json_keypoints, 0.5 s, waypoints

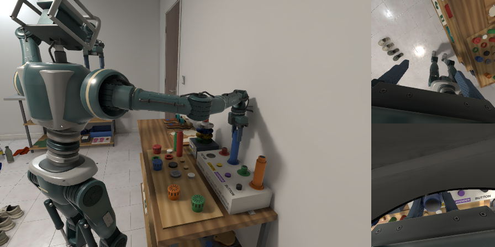R 470 -612 222, 5 -6 -100, -73 -68 0, 38. L 353 221 504, 0 0 -100, 0 -100 0, 110. Base. Camera -439 -755 583, 86 40 -32, 44 -90 5
{"right": {"points": [463.2, -604.8, 341.9, 491.1, -591.9, 222.3, 448.6, -631.3, 222.2]}, "left": {"points": [353.2, 220.7, 624.1, 353.3, 155.6, 504.2, 353.3, 285.6, 504.1]}, "base": [0.0, 0.0, 0.000]}

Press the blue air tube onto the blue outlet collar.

{"right": {"points": [463.4, -604.9, 341.9, 499.6, -584.2, 222.4, 440.2, -639.1, 222.2]}, "left": {"points": [352.9, 220.8, 623.8, 353.0, 155.7, 503.8, 353.0, 285.7, 503.7]}}
